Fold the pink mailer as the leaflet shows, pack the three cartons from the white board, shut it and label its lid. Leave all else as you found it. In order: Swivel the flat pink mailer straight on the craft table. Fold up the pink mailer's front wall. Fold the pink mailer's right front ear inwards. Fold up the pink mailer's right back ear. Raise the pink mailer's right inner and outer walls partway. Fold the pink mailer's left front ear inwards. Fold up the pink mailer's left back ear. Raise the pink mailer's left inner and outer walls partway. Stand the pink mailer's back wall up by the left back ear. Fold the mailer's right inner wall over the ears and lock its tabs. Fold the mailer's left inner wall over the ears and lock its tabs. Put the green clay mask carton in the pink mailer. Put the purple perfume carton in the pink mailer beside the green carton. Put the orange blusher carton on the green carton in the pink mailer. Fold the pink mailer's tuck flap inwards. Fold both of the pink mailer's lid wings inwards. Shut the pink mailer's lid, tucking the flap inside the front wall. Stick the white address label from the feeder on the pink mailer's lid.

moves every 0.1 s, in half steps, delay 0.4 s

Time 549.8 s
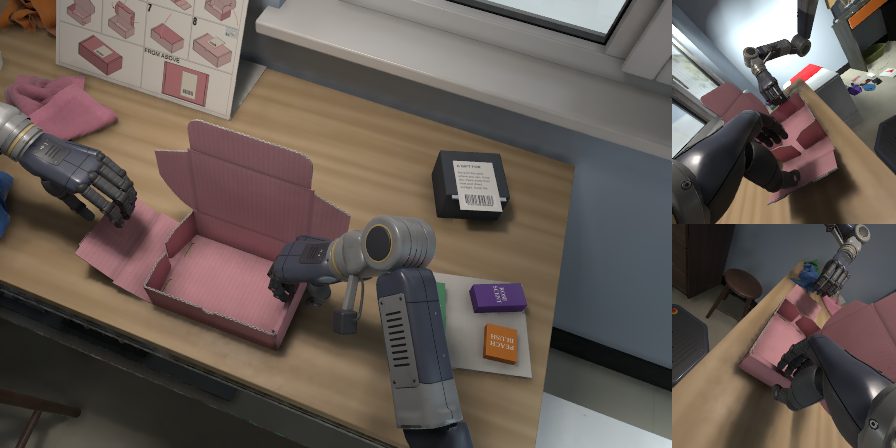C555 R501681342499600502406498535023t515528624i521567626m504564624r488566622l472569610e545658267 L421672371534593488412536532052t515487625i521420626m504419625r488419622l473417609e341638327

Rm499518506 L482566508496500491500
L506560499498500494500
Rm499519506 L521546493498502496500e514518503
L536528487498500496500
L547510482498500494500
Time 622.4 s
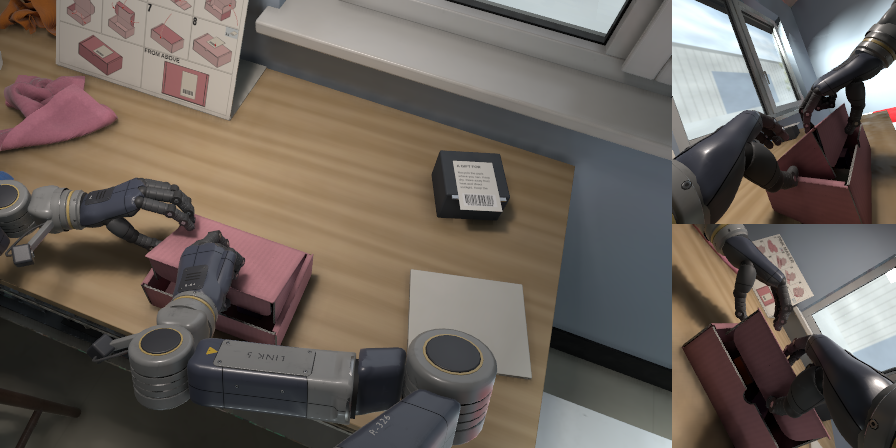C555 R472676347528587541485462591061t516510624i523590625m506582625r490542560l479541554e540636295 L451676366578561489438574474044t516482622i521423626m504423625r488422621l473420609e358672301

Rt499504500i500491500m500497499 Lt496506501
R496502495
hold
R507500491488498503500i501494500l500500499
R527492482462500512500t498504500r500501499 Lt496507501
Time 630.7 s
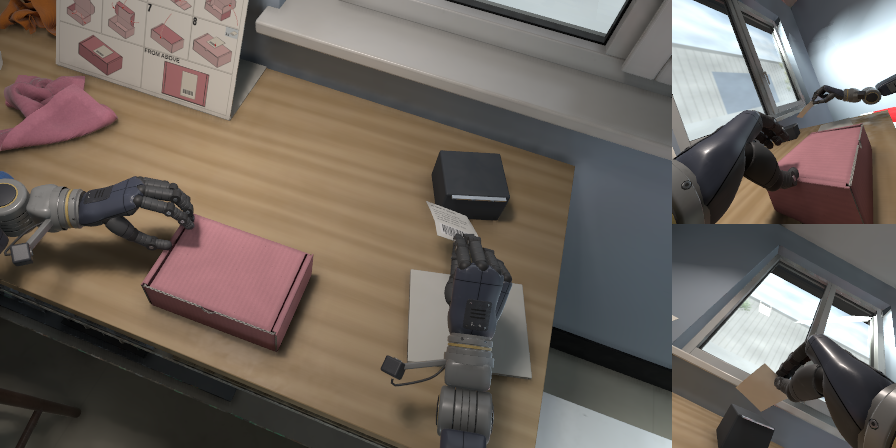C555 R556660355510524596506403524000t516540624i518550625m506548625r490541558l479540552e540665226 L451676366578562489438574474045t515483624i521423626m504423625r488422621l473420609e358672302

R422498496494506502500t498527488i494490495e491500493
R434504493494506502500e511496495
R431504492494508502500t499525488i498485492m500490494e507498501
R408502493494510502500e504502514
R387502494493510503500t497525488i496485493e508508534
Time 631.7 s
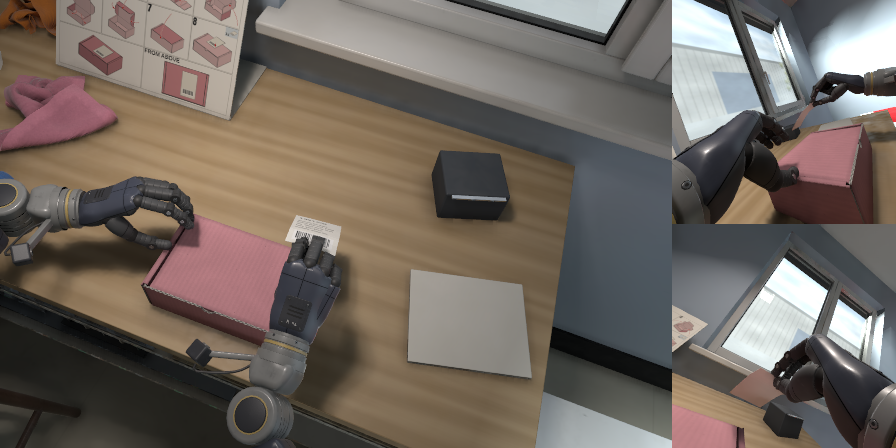C555 R501660352525536590518407532000t517539624i527548624m506549625r490543556l478542551e514679225 L451676366578562489438574474044t515482624i521423626m504423625r488422621l473420609e358672302

Ri497486493
Rt500525489i500484493
hold
hold
Rt499525488i498486493
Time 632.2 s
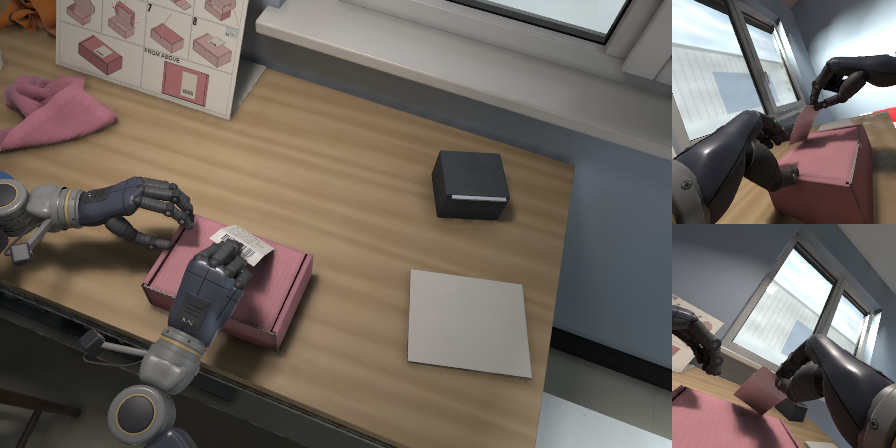C555 R475662350532543585524410536000t514540624i518550625m505549625r490543556l478542551e503684239 L451676367578561489438574474044t515482623i521423626m504423625r488422621l473420609e358672302

R501500497i497488494
R503500497 Lt498514500
Ri500485493
Lt498513501
Ri498487494 Lt498513501
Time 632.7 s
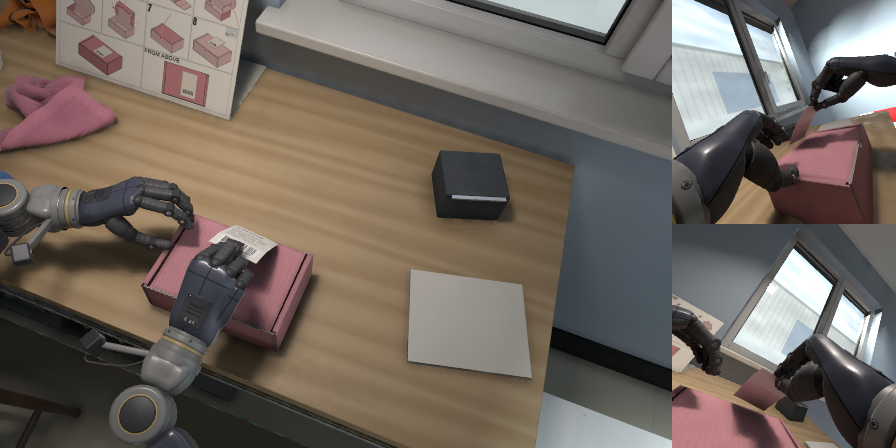C555 R476662350531543585524410536000t514539624i520549625m505549625r490543556l478542551e503684239 L451676367578562489438574474044t515482623i521423626m504423625r488422621l473420609e358672302

Ri497489495m499487493
R500508496 L503492497502502504500
R501520491t501525489i501485493 L504470498502504510500
R499528487i498488494e525496509 L516464497508510523500
R496530486498502501500e528496514 L535474491515520541500t500498500e460424600
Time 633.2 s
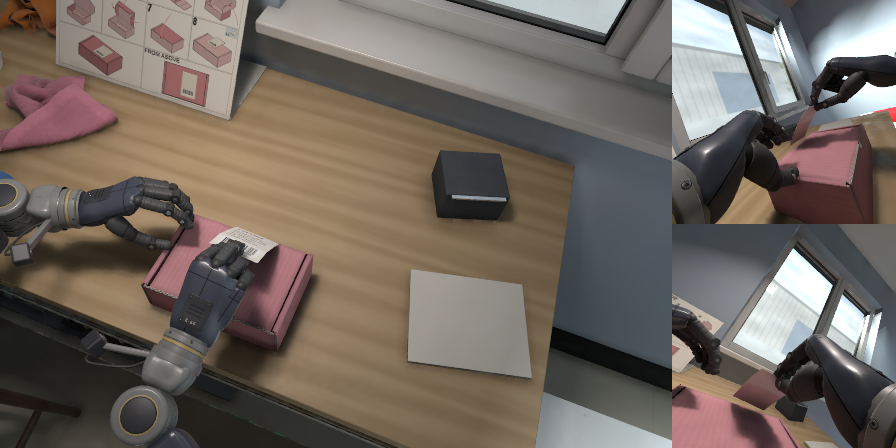C555 R476662350531543585524410536000t513540624i519549625m506549625r490543556l478542551e504684239 L451676366578562489438574474044t515482624i521423626m504423625r488422621l473420609e358672302

R496532486493502503500e523494514 L551488487519524555500t501491500
R496536486487500505500e520494511 L555494485520526557500t502490500
R496538486483500507500e518496512 L555494485520526557500t501493500
R497534488483500507500e514498513 L553494486520524557500
R498528490483500505500i498489495m497486491e508498508 L552496484520524557500
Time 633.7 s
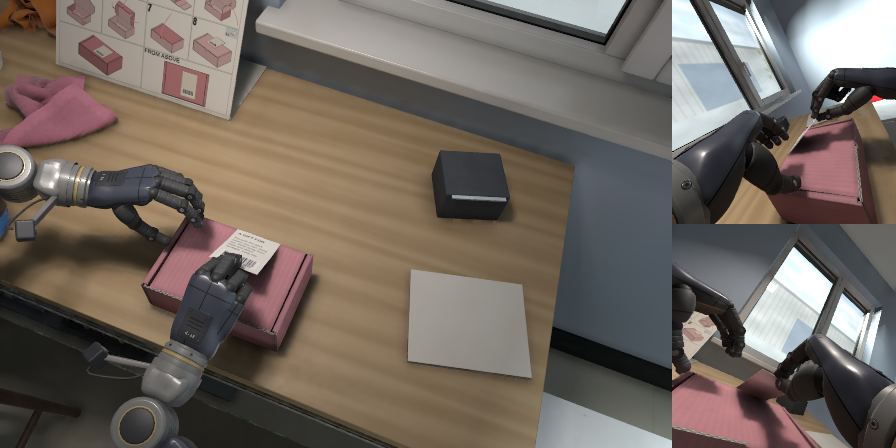C555 R475668347532544584525411537000t513540624i522549625m508550626r490543556l478542551e509683240 L456671365559579487420558487054t514493624i521423626m504423625r488422621l473420609e352663314

R499522492481500506500 L554498484520526557500
R500512496487500505500 L545512488517520545500
R504506498 L528536490512512528500
R502502499498500501500 L513544495505506513500
Rt501526488i498491496 L503536497
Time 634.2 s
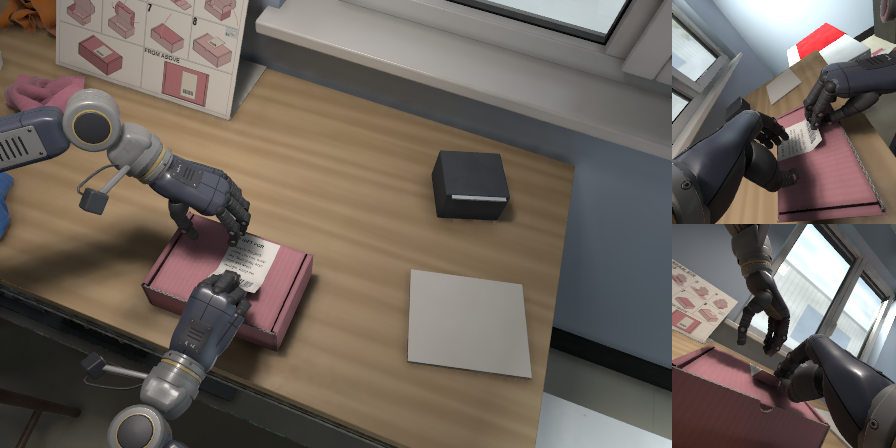C555 R474678345529558576529419551000t513540624i522549625m507550625r490543556l478542551e513682243 L468671363506600496402507516046t515484624i521423626m504423625r488422621l473420609e363630349

L499526498500502500500
L499522498
L499522498m500499500
L497524499e504504500
Li500496500m500496501
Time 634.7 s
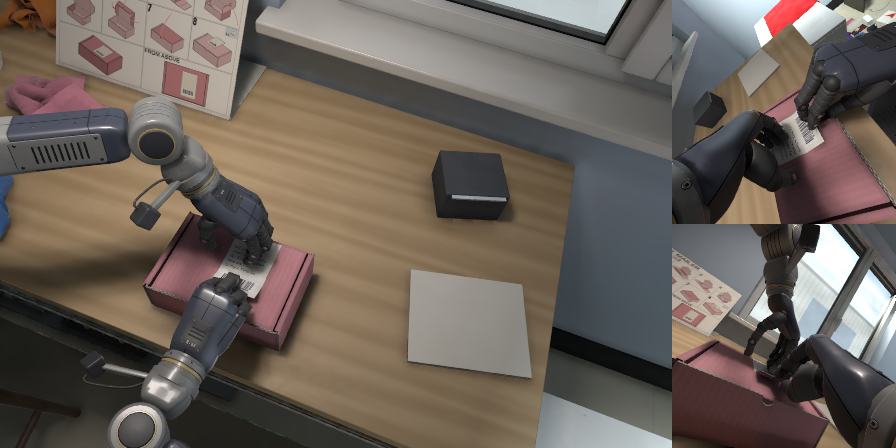C555 R474679344527562574531422554000t513539624i522548624m506550625r490543556l478542551e513682243 L473679361487599503404486524046t515484624i521423626m504423625r488422621l473420609e379623357

Li500494501
Li500493501m500495502
Lm500494502
Rt502525489 Li500492502m500493503
R502498499494500502500t501512495i500495498m499493496 L494522501i499491502
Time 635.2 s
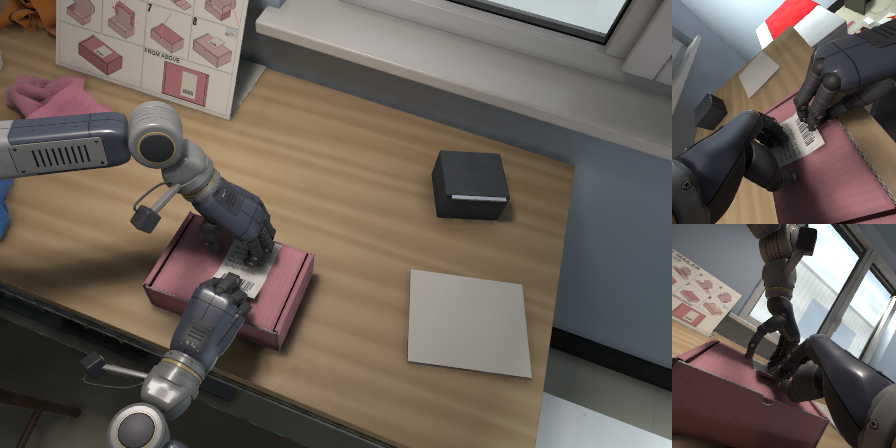C555 R474679344527562574531422554000t513539624i522548625m506550625r490543556l478542551e513682243 L474680361489599503404489525042t515484624i521427624m504426624r488422621l473420609e380624357

R503494501485500506500t500499500i500501500m500500501 Li499491502m501492503
R504490505476500510500t500498500i500502500m500502500 Li499490502
R505490507470500511500t500498500i500503500m500503500 Li499490502m501492503
R505490507466500512500t500497499i499504500m500504499 Li499489501
R504492505466500512500t500492500i500511501m500511500r500498502l500499502 Li499488501m500492503
R502492499472500512500t500483500i500517501m500517500r500499504l501497503 Lm500491503
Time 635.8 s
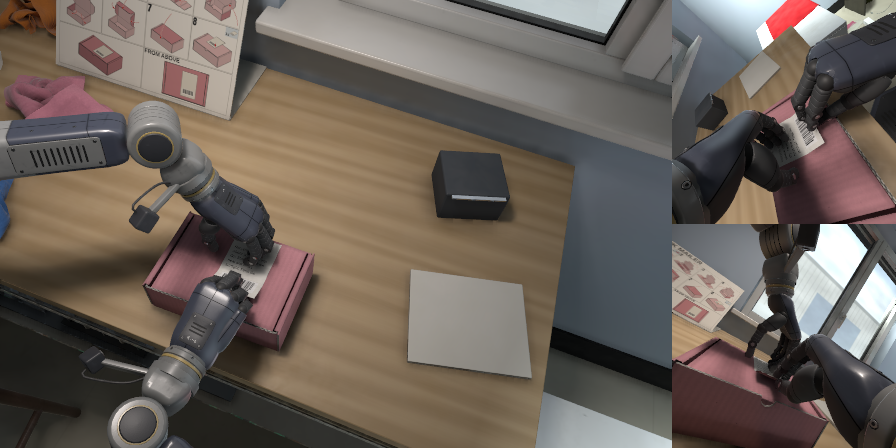C555 R474679344526568569533427560000t513537624i522549625m506550626r490543556l478542551e511682242 L474680361490599503404489525043t515484624i521426625m504425624r488422621l473420609e379624356

R499490492482500508500t501482500i501515501r500498507l501498505 Li499487501
R496488484489498505500t501482499i501510500m500508500l500499503
R498492481496500502500t501498500i501504500r500500504l500500502
R496494480502500499500t500505501r500500502l500500502 Li499487500m500491502
R494492476506500498500t500507501r500500502 Li499486500
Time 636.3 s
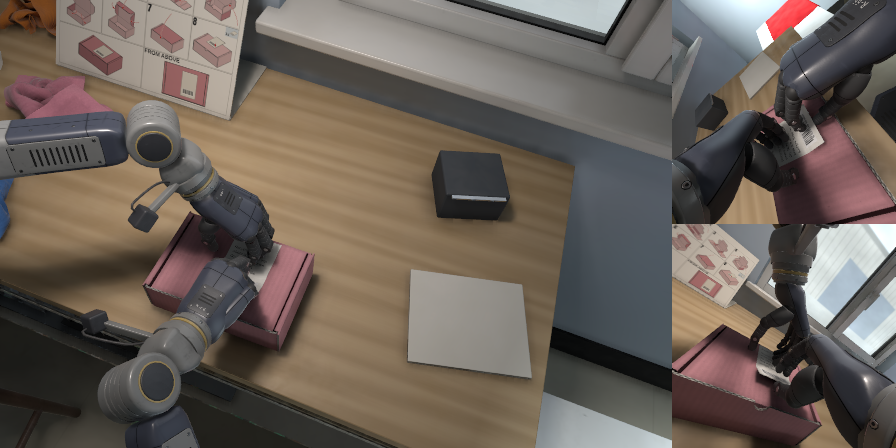C555 R475678345518587547540451577020t514528624i522563625m506565625r490542558l478540553e489685239 L474680361490599503404489525044t515484624i521425625m504424625r488422621l473420609e379624356

R496494480506500498500i501500500
Rr500500502l501500502
Rr500499501 Li499486500
Rr500499501
Rl500500501 Li500485500m500491503
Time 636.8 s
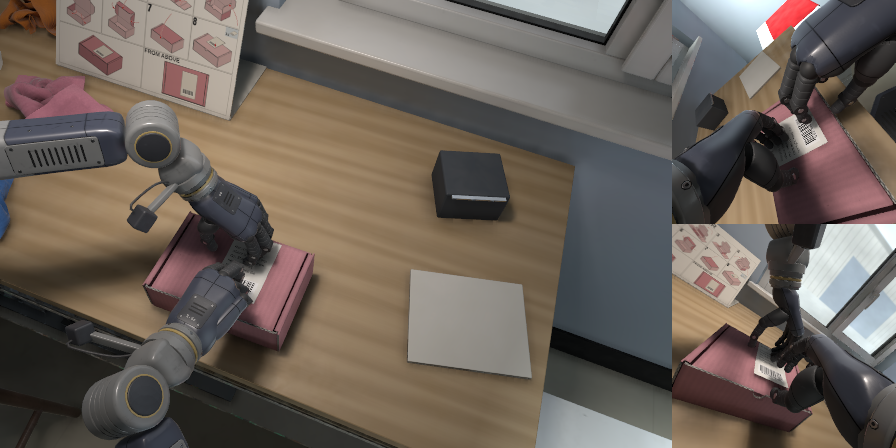C555 R473676339518587546539451578031t515523625i523569625m506569625r490541564l478539557e491685239 L473680361490599503404489525045t515484624i521424625m504423625r488422621l473420609e379624356

hold
hold
R504502500
L499524498i500487501
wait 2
R542486495504504498500t500495500i500505500m500505500 L502510499501498508500m500492503
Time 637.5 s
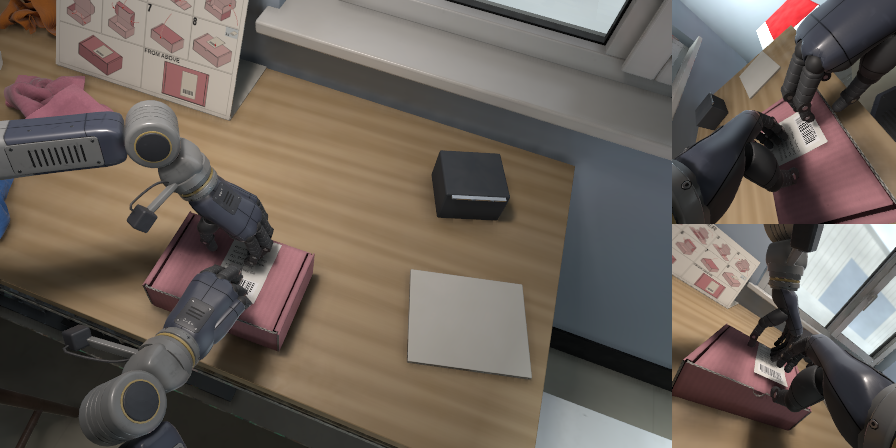C555 R472675339518587547539450577030t515524624i524569625m506569625r490540566l479539559e493685239 L473680361490599503404489525046t515484624i521422625m504422625r488422621l473420609e379624356

R580470490507506495500t500490500i500510500m500510500e582494509 L504498505
R594464486508506492500t500491500e598486506 L511492515
R596464485508506492500e600478499 L512488523i500501500
R594466486508506492500e597470489 L510494524i500510500m500498501
R595468488509506492500e591462474 L508506523500500500500i500512499m500505498
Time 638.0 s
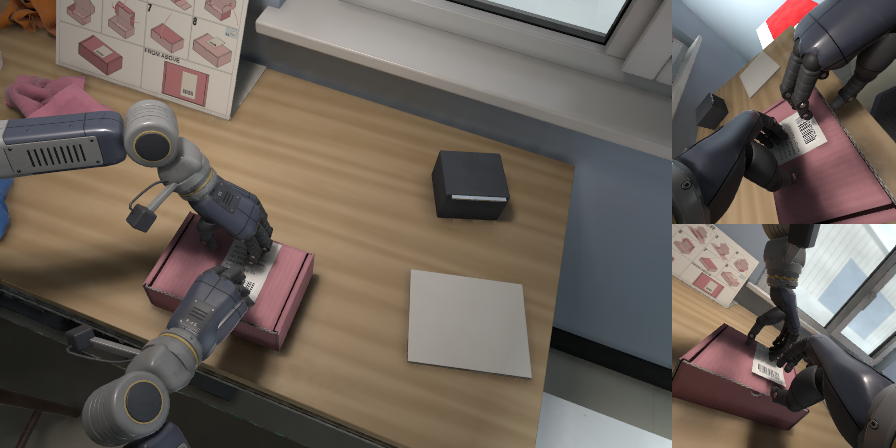C555 R476674338519586548540449576032t515523624i524570625m506570625r490540566l479539559e497685240 L473679362489599503404488524049t515484624i521418626m504421626r488422621l473420609e379624356

R597470489509506492500e581458461 L504516514m500507497
R600472490508506492500e569456453 L500520504m499506497
R599472493508506492500e556454448 Lm499505499
R591474494509506492500e543458447
R554484494 L493502499
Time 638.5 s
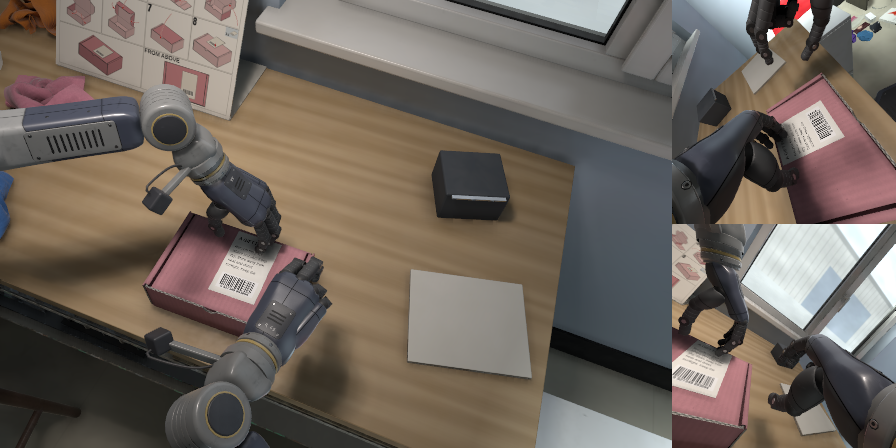C555 R503665335527580553540440570050t515515624i524579625m506579625r490540566l479539559e524678238 L476678368487599503404486524051t515484624i521419626m505417627r488422621l473420609e383622358

R516496497 L490490491i500500501m500501501
R500498500 L485482474i500501501m500499501
L481476456e478482499
L479482441e472484496
L477492436e476492495
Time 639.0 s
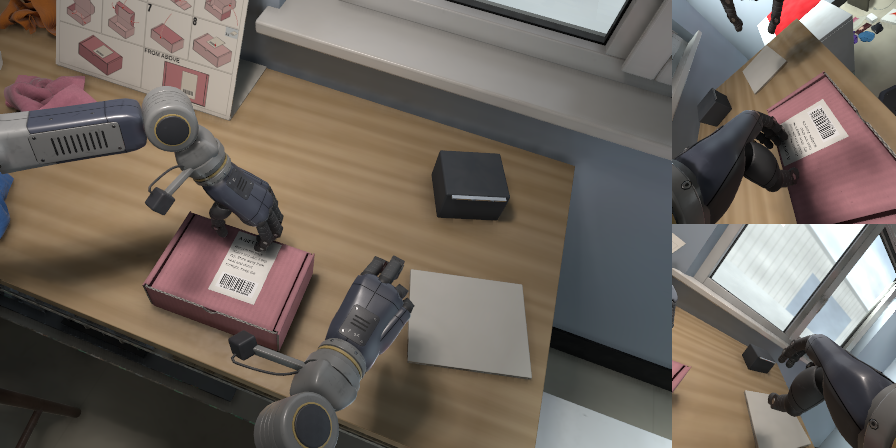C555 R527658333535575557539433564050t515514624i524579625m506579625r490540566l479539559e538667225 L476679368487599503404487524046t515484624i521422625m504424625r488422621l473420609e383623357

R499500498500502500500 L478504442e475502493
L482512453e482504494
L489518468
L494520485
L498520494
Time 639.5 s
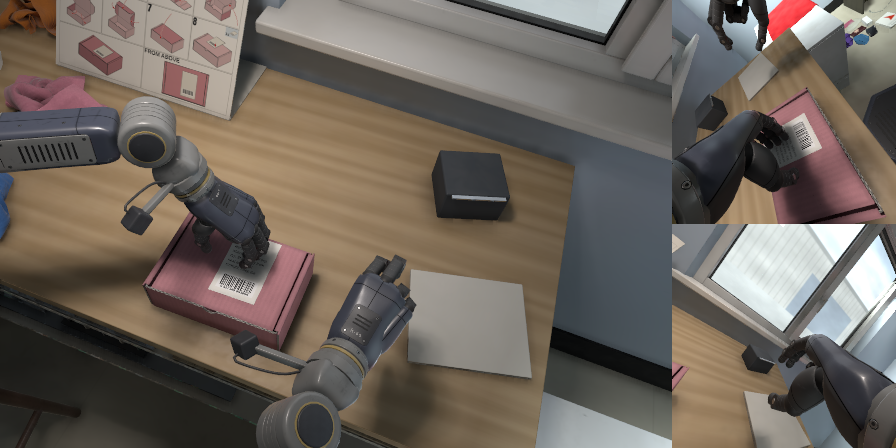C555 R527658334535574557539433563050t515514624i524579625m506579625r490540566l479539559e538666225 L471675356487599504404486524046t515484624i521423626m504423626r488422621l473420609e377620357

L498516496
L499510498
L497506499i500499500m501498500
L497494499
L496478500i501498500
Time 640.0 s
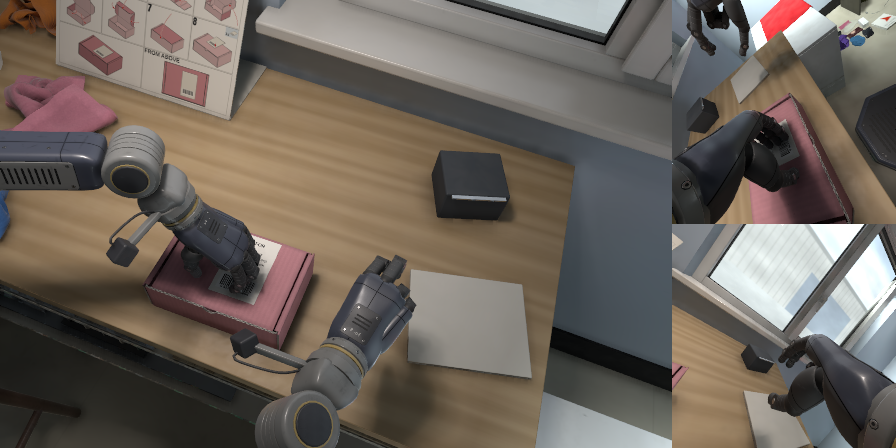C555 R527658334535575557540433563050t515514624i524579625m506579625r490540566l479539559e538667225 L469680349487599503404486524045t515484624i521423626m504423625r488422621l473420609e374622355

L488450503i500499500
L473432507500496500500e472462496
L446434516499488494500e437472479
L422446527499482487500m499501500e406496457
L406460534498476481500e388514435
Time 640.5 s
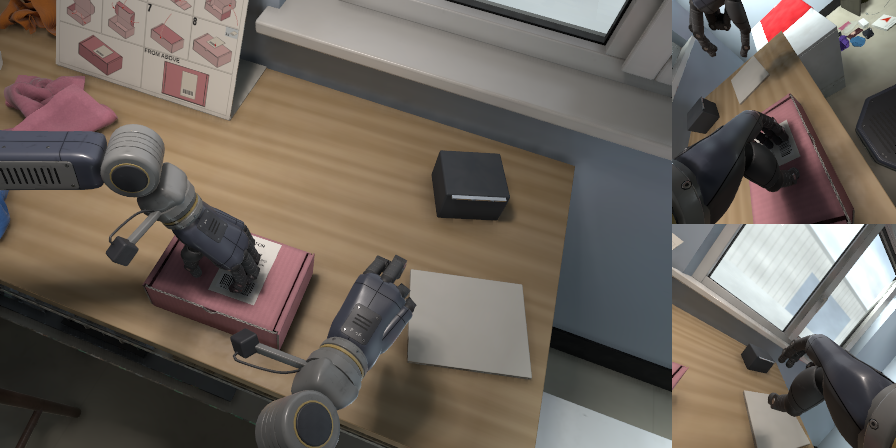C555 R527658334535575556540433563050t515514624i524579625m506579625r490540566l479539559e538667225 L469678349487599503404486524046t515484624i521423626m504422625r488422621l473420609e374622355

L400470536498470479500e387526418
L397472535498468479500e397532405
R499500498 L406474534498472481500e417530407
L443484520500482489500
L483494505
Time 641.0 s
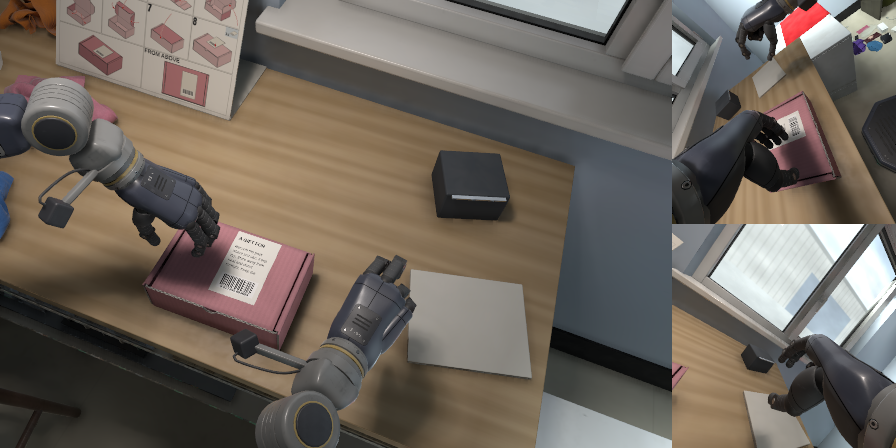C555 R527658334535575557540433563050t515514624i524579625m506579625r490540566l479539559e538667225 L453663355496600502401495511046t515484624i521422626m504423625r488422621l473420609e354618346

hold
L502500499
hold
hold
R498498496 L498498496
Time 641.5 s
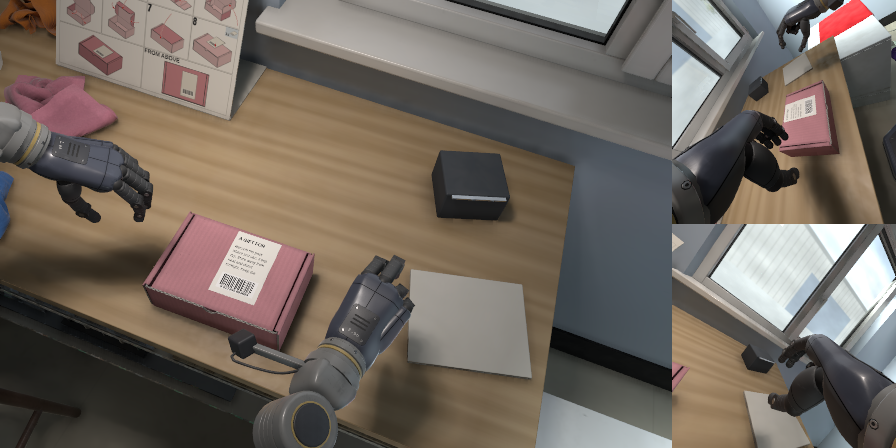C555 R527658334535574557539433563050t515514624i524579625m506579625r490540566l479539559e538667226 L434657362509600501401509491046t515484624i521422626m504423625r488422621l473420609e336624328

R496496495 L498498496
hold
hold
hold
hold
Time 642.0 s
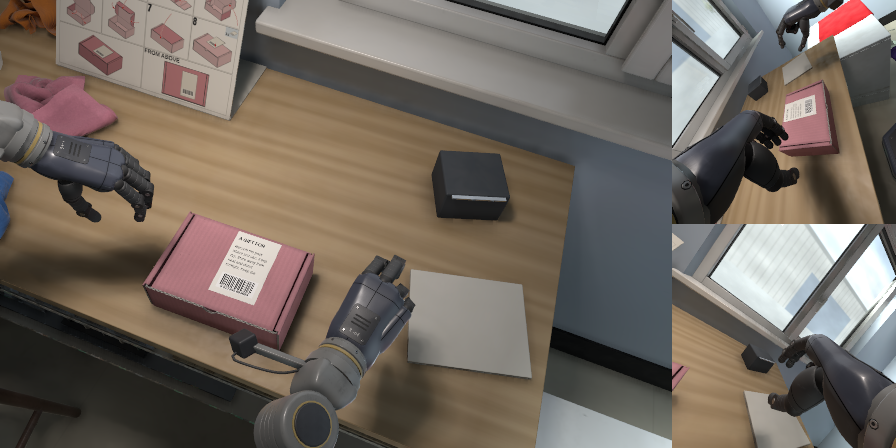C555 R527658334535575557540433563050t515514624i524579625m506579625r490540566l479539559e538667226 L434658362509600501401509491046t515484624i521422626m504423625r488422621l473420609e336623328

hold
hold
hold
hold
hold
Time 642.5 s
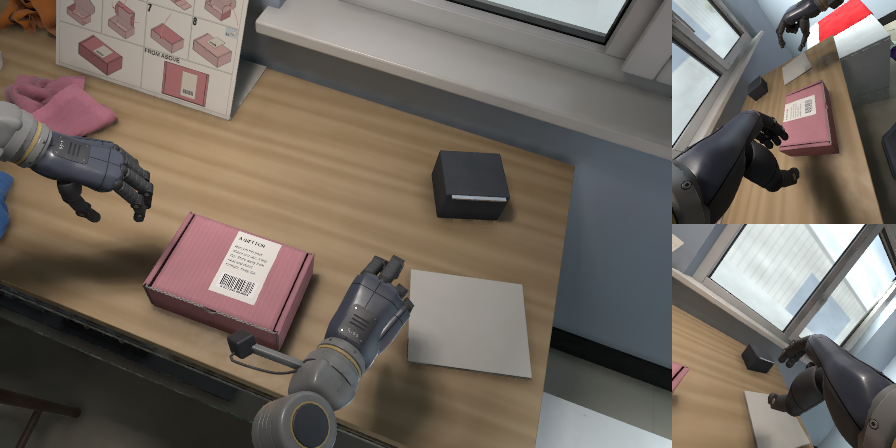C555 R527658333535575557540433563050t515514624i524579625m506579625r490540566l479539559e538667226 L434657362509600501401509491046t515484624i521422626m504423625r488422621l473420609e336623328

hold
hold
hold
hold
hold
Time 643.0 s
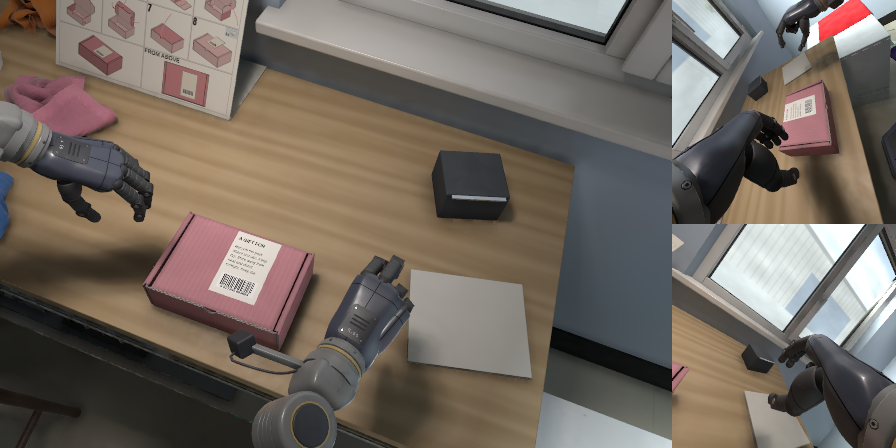C555 R527658333535575557540433563050t515514624i524579625m506579625r490540566l479539559e538667226 L434657362508600501401509491046t515484624i521422626m504423625r488422621l473420609e336623328

done
